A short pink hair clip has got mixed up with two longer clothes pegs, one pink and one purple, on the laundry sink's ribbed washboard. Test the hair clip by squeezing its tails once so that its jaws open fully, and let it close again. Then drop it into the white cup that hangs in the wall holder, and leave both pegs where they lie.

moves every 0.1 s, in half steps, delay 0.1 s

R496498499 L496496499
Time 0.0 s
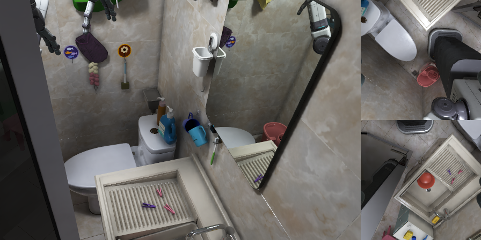C541 R412617435500600500542500591126t500425646i512574647m488574647e337598389 L441618506500600500458500409126t500575645i512426647m488426647e375604555

R496500499e509508494 L496500499
R497508498e526524474 L497508498e500510500
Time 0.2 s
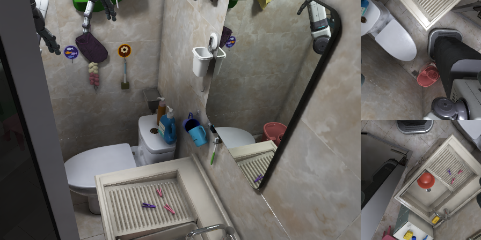C541 R412617435500600500542500591126t500425646i512574647m488574647e337598389 L441617506500600500458499409126t500575645i512426647m488426647e375604555

R496520495e540544461 L497518498e500520500
R496528495e543558464 L498528496e500532500
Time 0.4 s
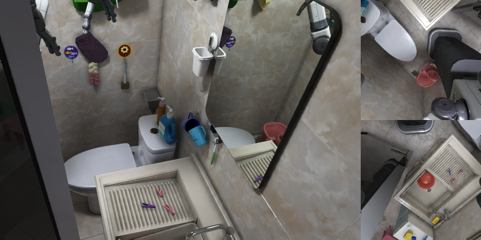C541 R411620435500600500542500591126t500425646i512574647m488574647e341603384 L441620506500600500458499409126t500575645i512426647m488426647e375606555

R498536496e538564475 L498536496e502540501
R498542499e524558485 L497542498e501544503
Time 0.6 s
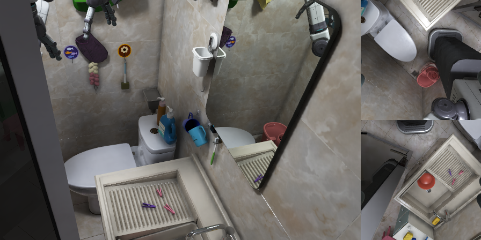C541 R412623434500600500542500591126t500425646i512574647m488574647e344606382 L442623505500600500458500409126t500575645i512426647m488426647e375608555

R496550499e511550490 L496548499e501548506
R494544501e503544495 L494544501e501546503
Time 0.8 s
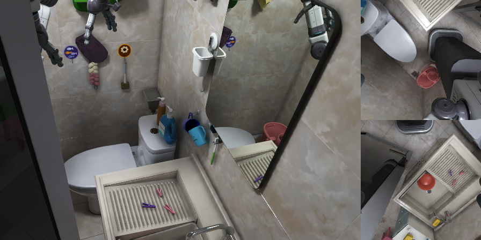C541 R412628434500600500542500591126t500425646i512574647m488574647e347613379 L442629505500600500458500409126t500575645i512426647m488426647e375613556

R494538501e506542499 L496538499e503542499
R496538499e506542499 L495538497e503542499
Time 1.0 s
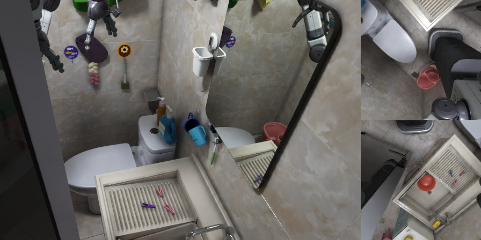C541 R412635435500600500542500591126t500425646i512574647m488574647e347620378 L442635506500600500458499409126t500575645i512426647m488426647e375620556

R496536495e504540501 L498536496e504542498
R498538496e504542501 L503542495e508542496
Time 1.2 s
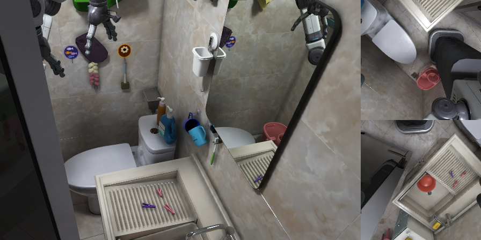C541 R412638435500600500542500591126t500425646i512574647m488574647e347622378 L442639505500600500458500409126t500575645i512426647m488426647e375623556

R498540496e506542499 L507546493501500503500e513542494
R497538498e506542499 L510546492e516542494
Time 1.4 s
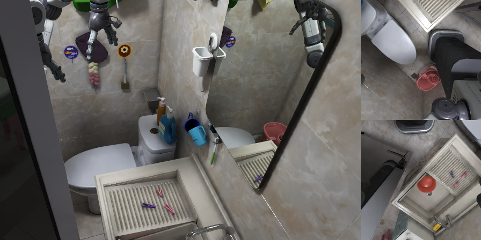C541 R412643434500600500542500591126t500425646i512574647m488574647e348626378 L443644505499600500458499409126t500575645i512426647m488426647e376627556

R497538498e507542497 L510546492502500501500e517542492
R496536499e508542498 L510546492503500502500e517542492
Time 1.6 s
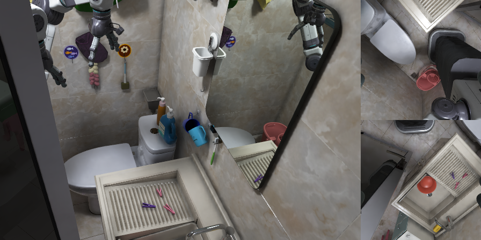C541 R412648434500600500542500591126t500425646i512574647m488574647e348633377 L445651504498600500458499409126t500575645i512426647m488426647e378634555

R496536499502500501500e508542498 L510548492502500504500e520542492
R496538499e508542496 L513550492e520542492
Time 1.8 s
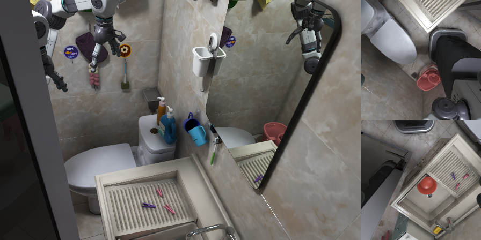C541 R412651434500600500542500591126t500425646i512574647m488574647e349636377 L446655504497600501458500409126t500575645i512426647m488426647e379637554

R497542498e509544494 L514554490502500504500e521544490
R497540498e508544496 L515552488502500504500e522544488
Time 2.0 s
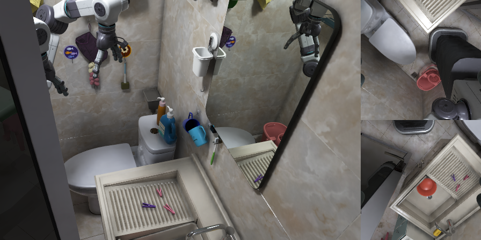C541 R412656434499600501542499591126t500425646i512574647m488574647e349640376 L448661503496600501458500409126t500575645i512426647m488426647e381641553

R497540498e509544494 L517554489502500504500e524544489
R496538499e511542495 L517552489502500504500e524544489
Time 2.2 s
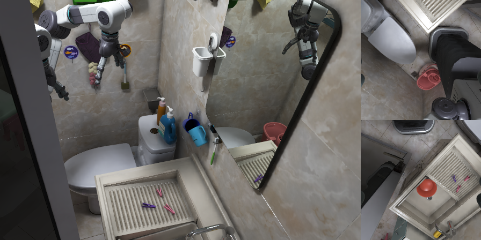C541 R413661434499600501542499591126t500425646i512574647m488574647e350645375 L450667502494600502458500409126t500575645i512426647m488426647e383646552

R496536499e509540497 L515550491502500504500e524542489
R494536498e509540497 L517550489502500504500e525542488
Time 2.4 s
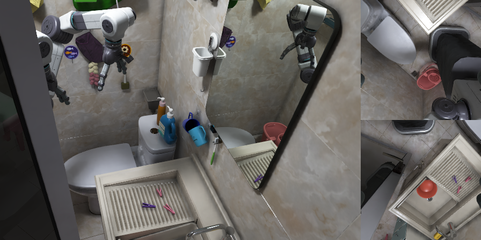C541 R413666434499600501542500591126t500425646i512574647m488574647e351651374 L453674500492600503458500409126t500575645i512426647m488426647e387653550

R493536500e509542494 L518556488502500504500e528544487
R493534500e508540498 L518552488502500504500e528544487
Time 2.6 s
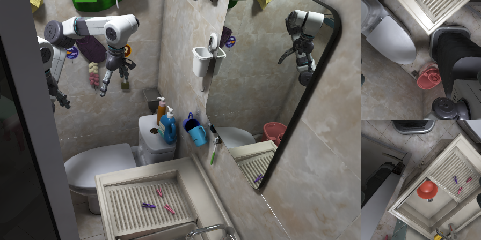C541 R412669434499600501542500591126t500425646i512574647m488574647e352654374 L454679500491600504458500409126t500575645i512426647m488426647e388655550

R493526500498500499500e508538503 L513540492501500503500e523542487
R493516500e507530504 L506526494501500503500e518532488
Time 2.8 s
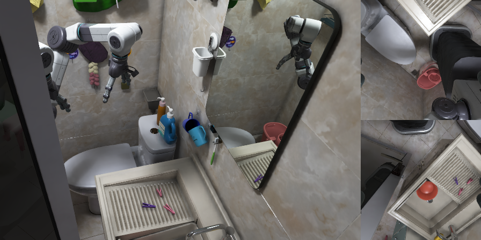C541 R412673434499600501542500591126t500425646i512574647m488574647e352658373 L457685498489599505458500409126t500575645i512426647m488426647e391660548

R492504502e502514504 L499512497e510516492
hold
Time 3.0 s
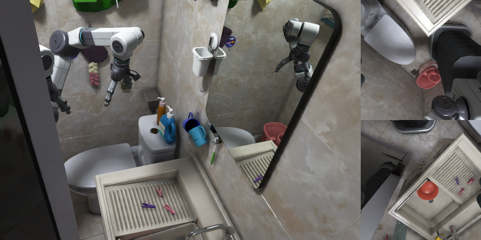C541 R412675434500600500542500591126t500425646i512574647m488574647e353661374 L458688498488599505458499409126t500575645i512426647m488426647e393664547

L494498498
hold
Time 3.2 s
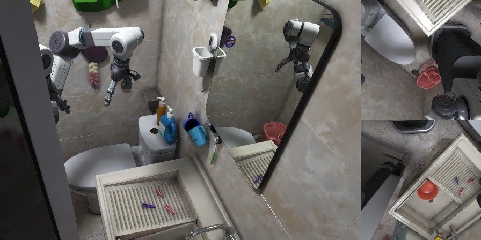C541 R411674435500600500542500591126t500425646i512574647m488574647e352661374 L457687498488599505458500409126t500575645i512426647m488426647e393664547

hold
L508514496500494500500t500499500i500501500m500501500e517510507
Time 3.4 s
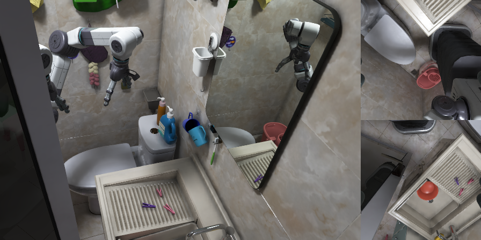C541 R411674435500600500542500591126t500425646i512574647m488574647e352661374 L457687498489599505458500409126t500575645i512426647m488426647e393664547

R499500497 L515528495501484498500t500493500i500507500m500507500e528518516
L521544497503476499500t500488500i500512500m500512500e536526521
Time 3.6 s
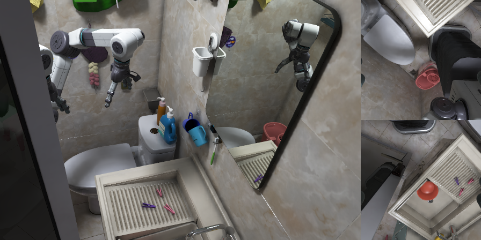C541 R411674434500600500542500591126t500425646i512574647m488574647e353661374 L458689498489599505461500408126t500574646i512427647m488427647e394665548

L525554495503470499500t500489500i500511500m500511500e532522516
L528564494503466499500t500491500i500511500m500511500e529520510
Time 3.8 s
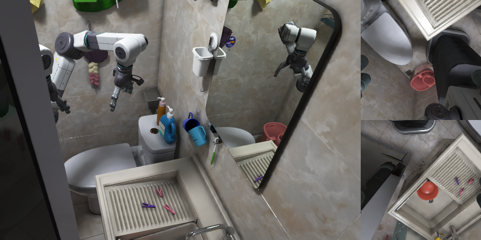C541 R412674435500600500542500591126t500425646i512574647m488574647e353661374 L461695498488599505470501404113t500566646i512435647m488435647e397668550

L532568492502464497500t500493500i500511500m500511500e533524512
L532568492502464497500t500494500i500511500m500511500e531522508
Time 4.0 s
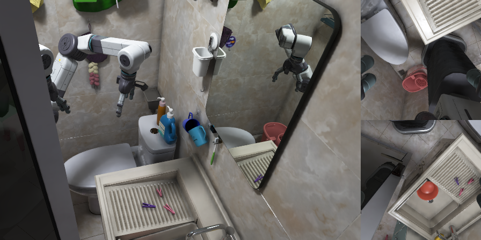C541 R411674435500600500542500591126t500425646i512574647m488574647e352661374 L465702497488599504483502401103t500561646i512441647m488441647e400670551

L533570493504462498500t500495500i500511500m500511500e523512501
L532570492504462498500t500494500i500511500m500511500
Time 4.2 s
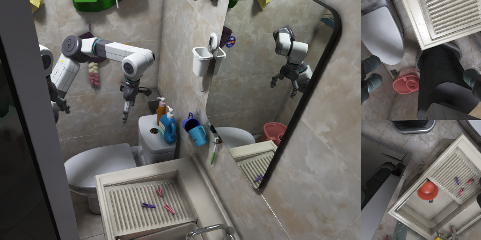C541 R411674435500600500542500591126t500425646i512574647m488574647e352662374 L469710496488599504498503400092t500557646i512448647m488448647e403672553

L530568494502462497500t500493500i500511500m500511500e528516501
L530570494502462497500t500492500i500512500m500512500e536526507
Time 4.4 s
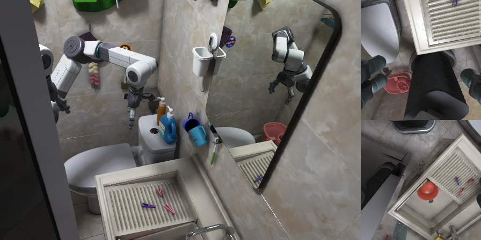C541 R411674435500600500542500591126t500425646i512574647m488574647e352661374 L472718495489599503512505401082t500554646i512455647m488455647e405673552

L532568495501464498500t500491500i500512500m500512500e533522500
L530568494503464499500t500491500i500512500m500512500e532518495
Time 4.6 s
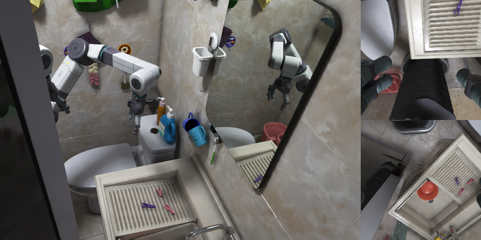C541 R411674435500600500542500591126t500425646i512574647m488574647e352661374 L476726495489599503526505404071t500549646i512461647m488461647e409675553

L529572493504462498500t500491500i500510500m500510500e537526498
L529570493502462497500t500491500i500506500m500506500e534524499
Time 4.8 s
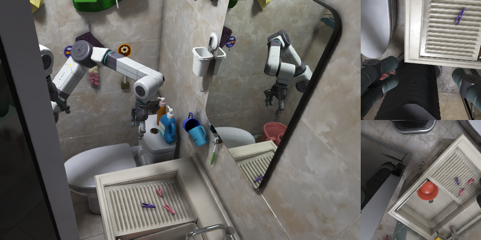C541 R412674435500600500542500591126t500425646i512574647m488574647e352661374 L480734494488599502539507408058t500544646i512468647m488468647e412677553

L529570495501462498500t500489500i500504500m500504500
L529570495503462499500t500488500
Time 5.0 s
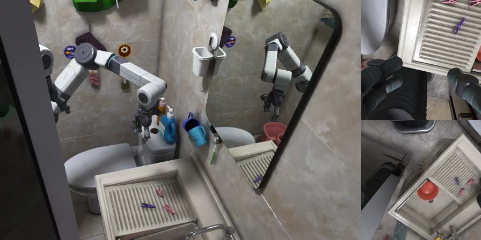C541 R412674435500600500542500591126t500425646i512574647m488574647e352661374 L483742494489599502552507415049t500538646i512472647m488472647e416680553

L528570494504462498500t500494499i500506499m500506499
L529570493502464497500i500501500m500501500e535528490
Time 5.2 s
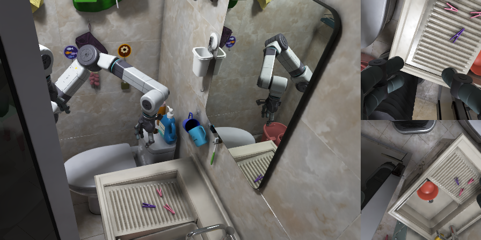C541 R411674435500600500542500591126t500425646i512574647m488574647e352661374 L487750493489599501564508423041t500531646i512473647m488473647e419681551

L528572494501462498500t500497500e539536495
L527570496503462499500i500498500m500498500e535526487
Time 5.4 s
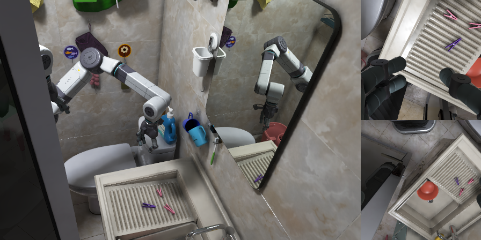C541 R411675434500600500542500591126t500425646i512574647m488574647e352661374 L490758493489599501574508433038t500530645i512475647m488475647e422683550

L527568496504462498500t500498500
L525570495503464499500
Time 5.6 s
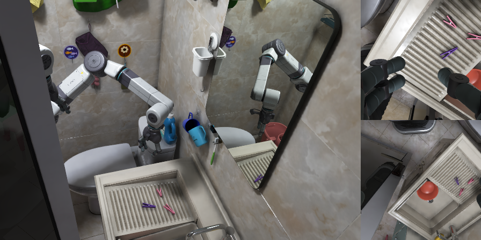C541 R412674435500600500542500591126t500425646i512574647m488574647e352661374 L494766492489599501583509445036t500528646i512474647m488474647e425686549

L526570493501464498500
L526570493502462497500e536536485
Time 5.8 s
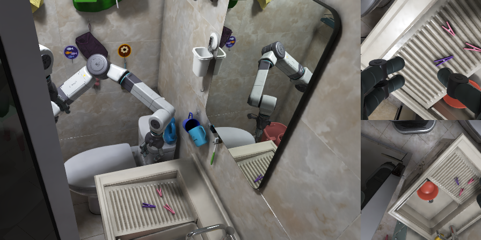C541 R411674435500600500542500591126t500425646i512574647m488574647e352661374 L498776492489599500591510460037t500528645i512474647m488474647e431689545

L525572495501462498500e537542488
L524574496503462499500e536538481
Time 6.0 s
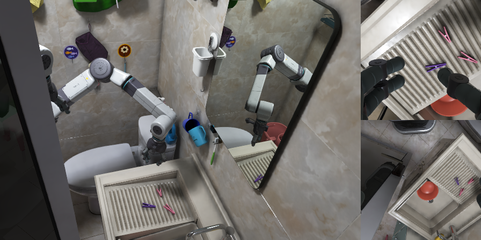C541 R411674434500600500542500591126t500425646i512574647m488574647e352661374 L500782491490599499595510471037t500528645i512474647m488474647e432691544

L522570495503464499500e533530471
L520572494503462499500e532530469
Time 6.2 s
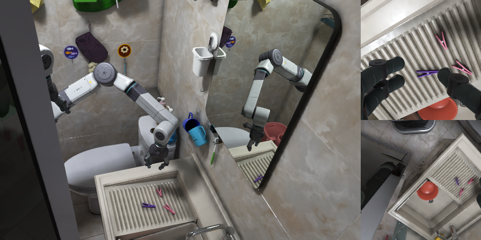C541 R412674435500600500542500591126t500425646i512574647m488574647e352661374 L503790491489599499598510485037t500528645i512474647m488474647e436695543

L520572494501462498500e531540478
L520570494501462498500e532550485
